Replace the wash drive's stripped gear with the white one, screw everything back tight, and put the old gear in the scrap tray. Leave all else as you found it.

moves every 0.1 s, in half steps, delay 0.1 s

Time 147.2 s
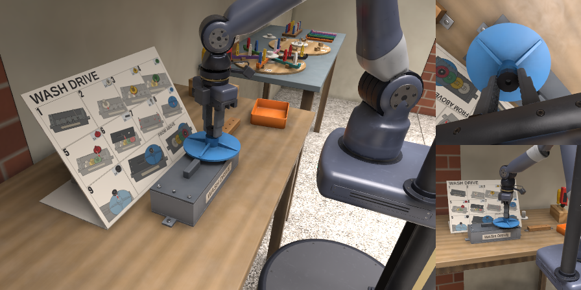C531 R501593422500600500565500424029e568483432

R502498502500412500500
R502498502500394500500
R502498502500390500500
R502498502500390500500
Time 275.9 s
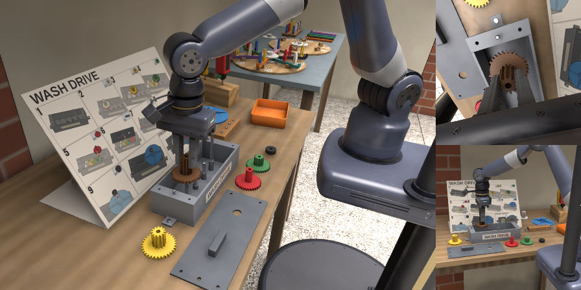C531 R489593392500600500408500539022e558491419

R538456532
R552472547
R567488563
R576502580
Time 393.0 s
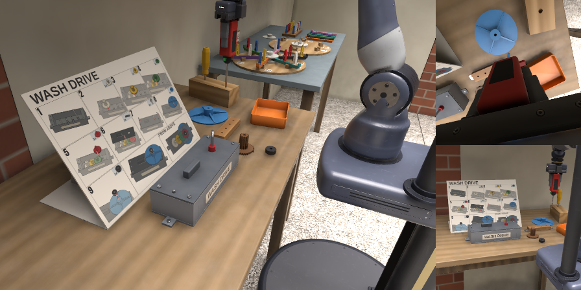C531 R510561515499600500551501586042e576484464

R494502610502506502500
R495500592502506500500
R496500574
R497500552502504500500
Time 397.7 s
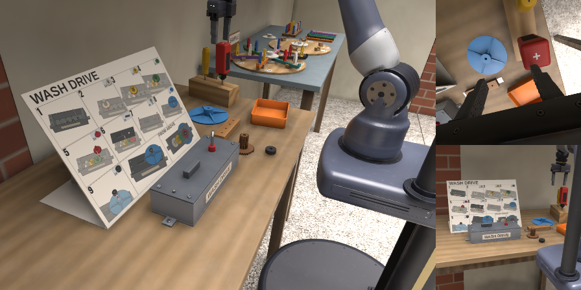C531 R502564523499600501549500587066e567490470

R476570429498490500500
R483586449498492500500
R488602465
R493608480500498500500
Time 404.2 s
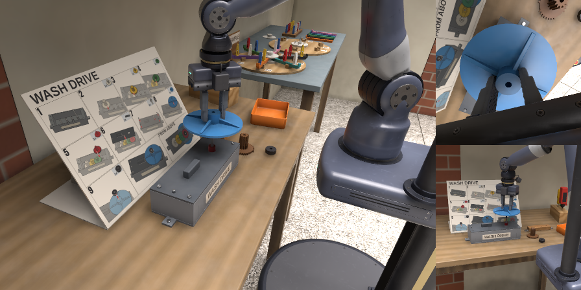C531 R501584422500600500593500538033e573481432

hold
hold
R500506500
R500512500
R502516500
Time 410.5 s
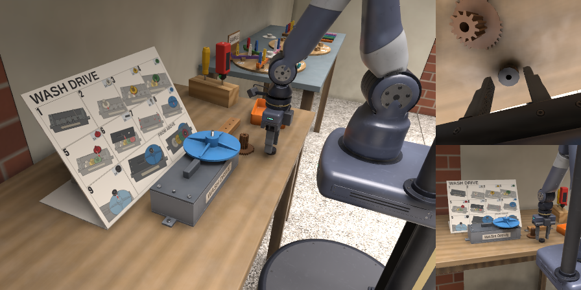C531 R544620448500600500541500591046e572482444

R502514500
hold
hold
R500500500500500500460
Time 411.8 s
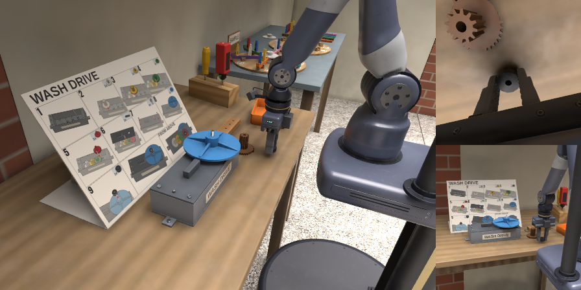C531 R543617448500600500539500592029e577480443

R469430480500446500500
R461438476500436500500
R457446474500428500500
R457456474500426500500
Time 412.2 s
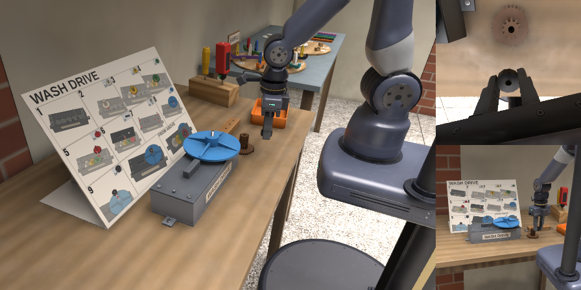C531 R536603443500600500498500600029e587476439

R455462474498426500500
R455466474498426500500
R455468476500426500500
R455470474500426500500
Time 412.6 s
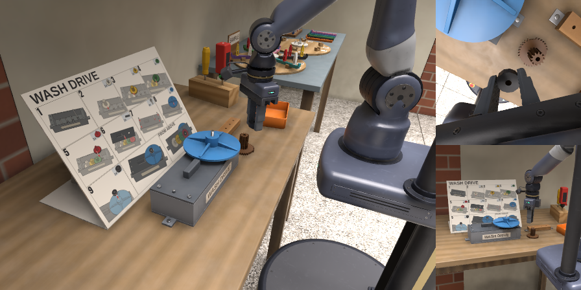C531 R526595437500600500444500583029e586477437

R455472474500428500500
R455470474500428500500
R457470474500426500500
R457472474500426500500
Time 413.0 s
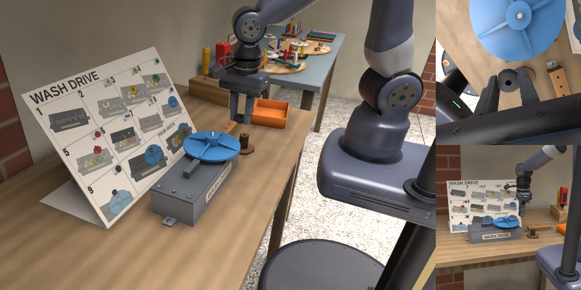C531 R516588431500600500409500540029e582478435

R457474474498426500500
R457478476498426500500
R459488476500430502500
R463502478500438502500
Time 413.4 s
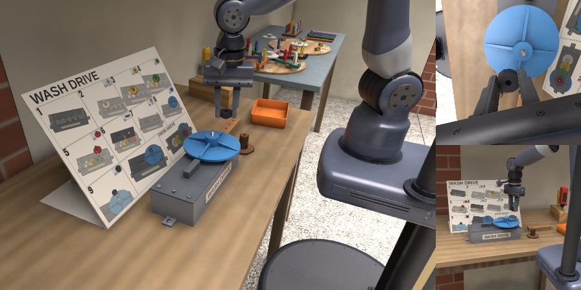C531 R507583425500600500401500485029e577480433

R473512485500454500500
R486522491500474500500
R494520498500488502500
R500510500
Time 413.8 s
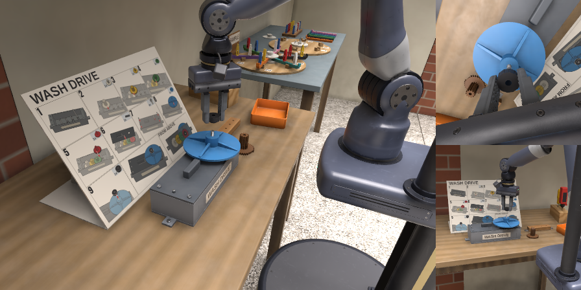C531 R501587422500600500410500457029e571482432

hold
hold
R502498502
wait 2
R502498502
hold
R502498502
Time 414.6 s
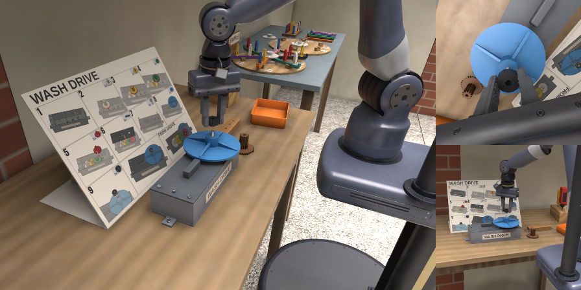C531 R501587422500600500410500456029e571482432

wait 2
R502508502
R502516502
R502518502
R502516502
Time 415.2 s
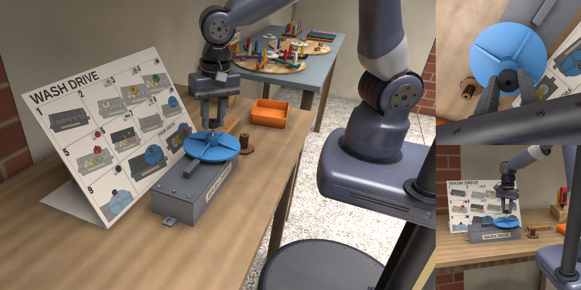C531 R501590422500600500410500456029e570483432

R502514500
R504512500
R502514502
R502508502
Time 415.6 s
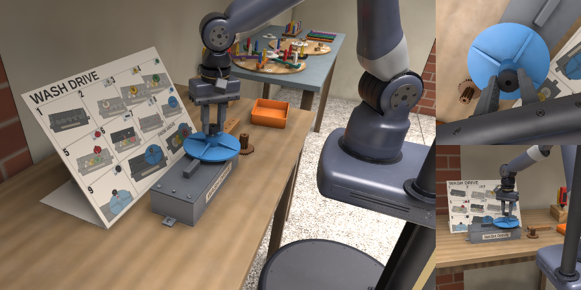C531 R501593422499600500410499456029e569483432

R502504502
R502502504500500500500
hold
hold
R502502502500542500500
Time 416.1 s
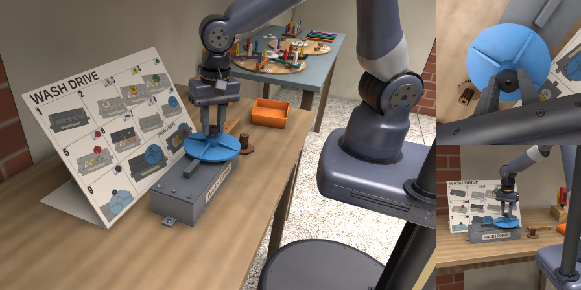C531 R501593422500600500410500456029e568483432

R502502502500586500500
R502502504500600500500
R502502504500602500500
R502502504500602500500
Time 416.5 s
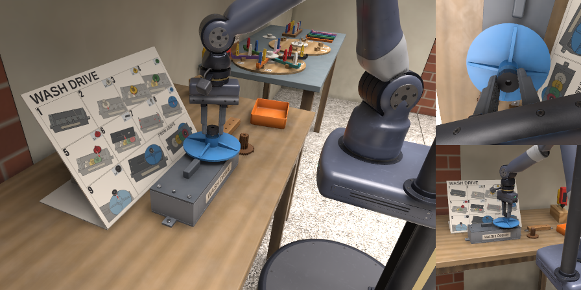C531 R501593422500600500401500514029e568483432

R502502504500602500500
R502502504500602500500
R502502504500602500500
R502502502500602500500
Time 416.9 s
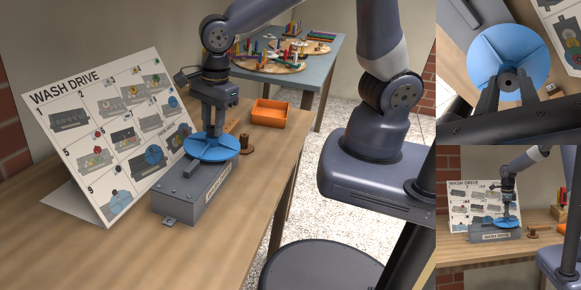C531 R501593422500600500431500573029e568483432

R502502502500602500500
R502502502500602500500
R502502502500602500500
R502502502500602500500
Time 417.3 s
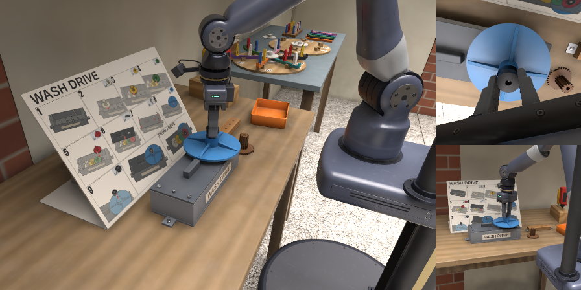C531 R501593422500600500511500599029e568483432

R502502502500602500500
R502504502500602500500
R502504502500602500500
R502504502500604500500
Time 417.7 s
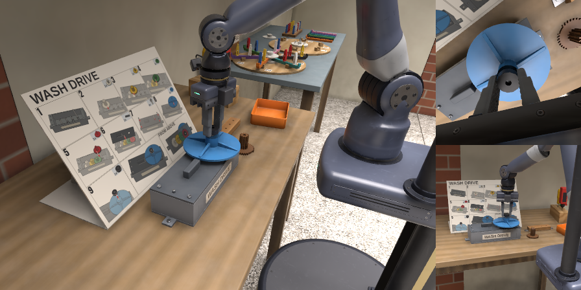C531 R501593422500600500576500565029e568483432

R502504502500604500500
R502504502500602500500
R502504502500602500500
R502504502500602500500
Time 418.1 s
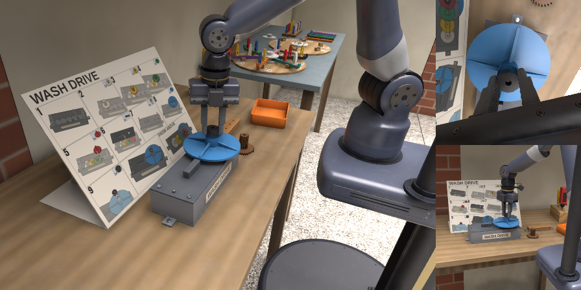C531 R501593422500600500600500493029e568483432

R502504502500602500500
R502504502500604500500
R502504502500596500500
R502504502500560500500
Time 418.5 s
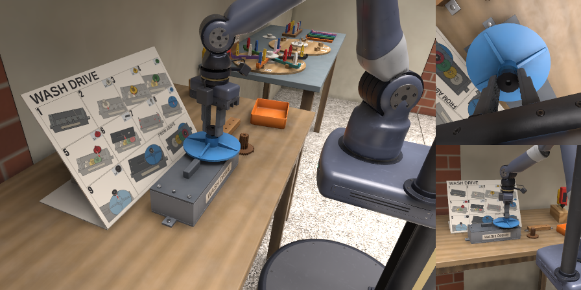C531 R501593422500600500567500426029e568483432

hold
hold
hold
R502504502500502500510
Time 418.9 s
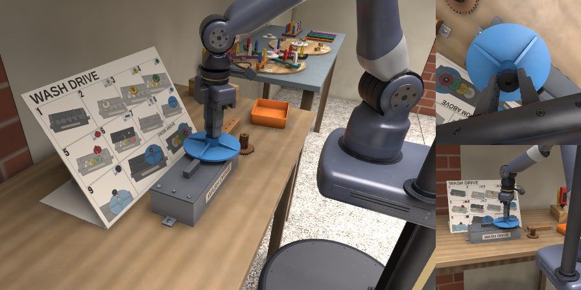C531 R501593422500600500554500416029e568483432

hold
R500502502500500500500
hold
R502498500500474500500
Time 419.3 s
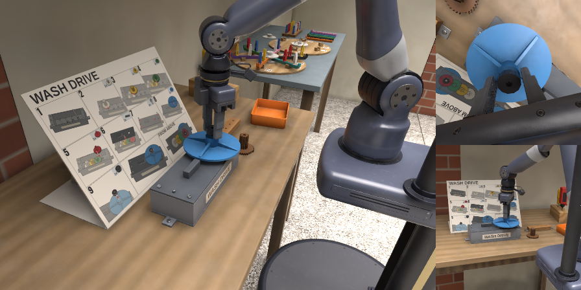C531 R501594422500600500553500415039e568484432

R502498500500430500500
R502498502500400500500
R502498502500392500500
R502498502500390500500
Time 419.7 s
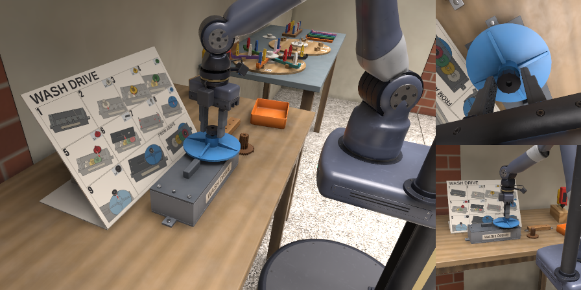C531 R501594422500600500594500466039e568484432

R502500500500390500500
R502500500500392500500
R502498502500392500500
R502498502500390500500
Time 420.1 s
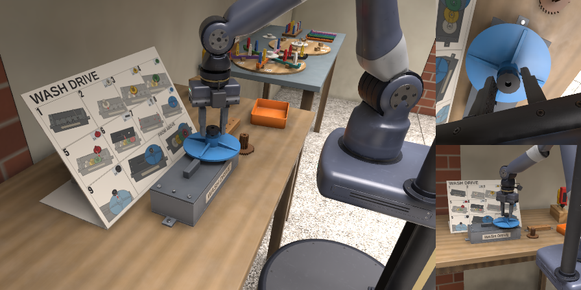C531 R501594422500600500589500546039e568484432

R502500502500390500500
R502500500500390500500
R502498500500390500500
R502498500500388500500
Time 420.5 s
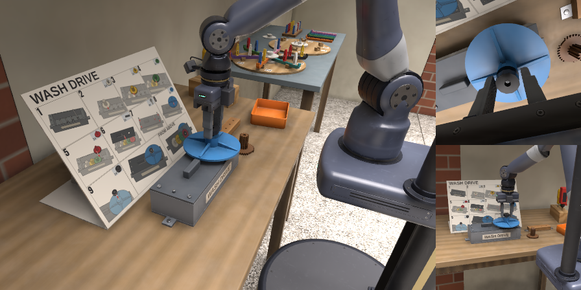C531 R502594422499600500525500597039e568483432

R502498502500388498500
R500500502500390498500
R500500502500390500500
R502500502500390500500
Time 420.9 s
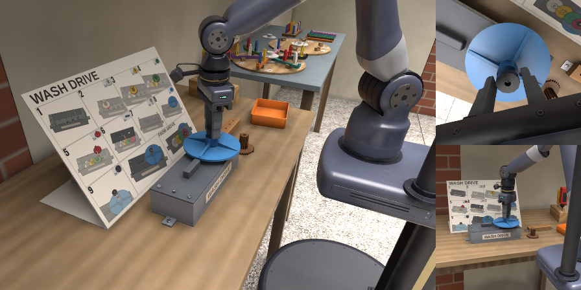C531 R501594422500600500444500583039e568484432

R502498500500390500500
R502498500500390500500
R502498502500390500500
R502498502500390500500
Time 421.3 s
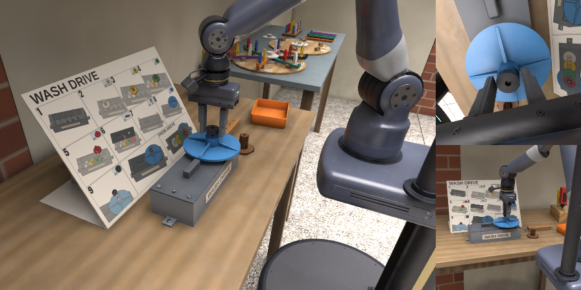C531 R501594422500600500401500514039e568484432

R502500500500390500500
R502500500500390500500
R502500502500390500500
R502498502498390500500
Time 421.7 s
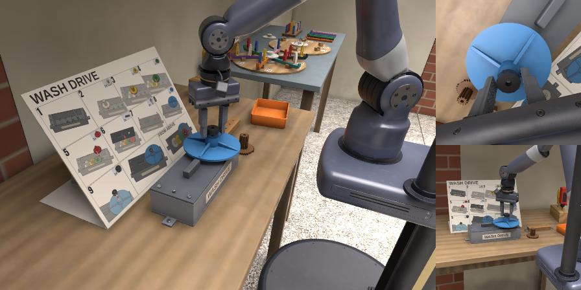C531 R501594422500600500424500436039e568484432

R502498502498392500500
R502498502500416500500
R502498500500458500500
hold
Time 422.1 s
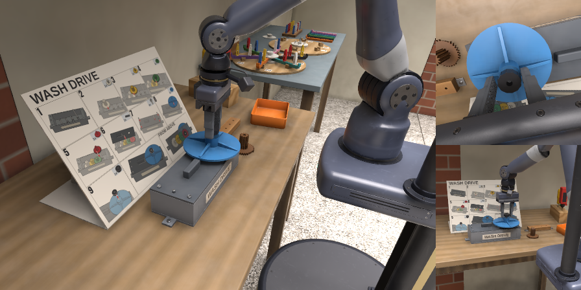C531 R502594422500600500471500404039e568484432

hold
hold
R500500502500500502461
hold
hold
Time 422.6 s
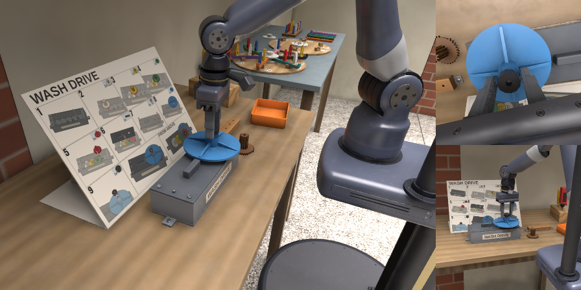C531 R501594422500600500473500404033e568484432

hold
hold
hold
R504498502500526500500
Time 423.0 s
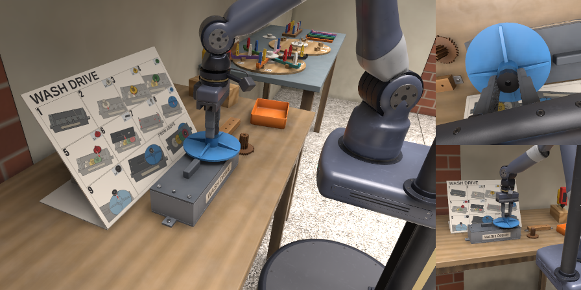C531 R501594422499600500473500404029e568484432

R504498502500570500500
R504498502500600498500
R504498502500610500500
R502498502500610500500
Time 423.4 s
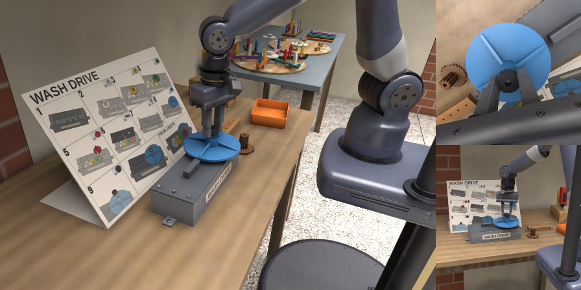C531 R501594422499600500420499441029e568483432

R502498502500610498500
R502498502500612500500
R502498502500610500500
R502498502500610500500
